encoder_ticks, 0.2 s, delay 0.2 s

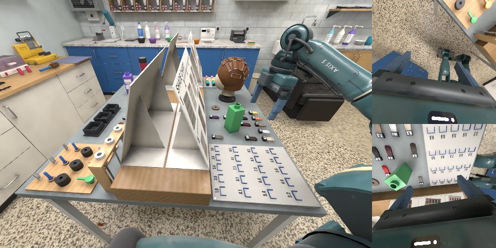R joints 73 73 -49 93 -85 113 -54, 419 -425 216, -2 15 -99, -97 24 5, 110. L joints 109 80 -80 120 -72 112 -132, 331 351 253, 1 0 -100, 6 -100 0, 110. Torso joints 347. Base. Head -20 38. Camera 110 -29 479, 74 -27 -62, -34 -94 0
2884,2873,1488,3102,1085,3334,1431,110,3283,2955,1138,3415,1228,3323,543,110,347,0,0,2048,1822,2486

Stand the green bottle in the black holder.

2982,2836,1399,3082,1032,3356,1542,110,3276,2956,1144,3416,1226,3323,543,110,348,0,0,2048,1822,2486
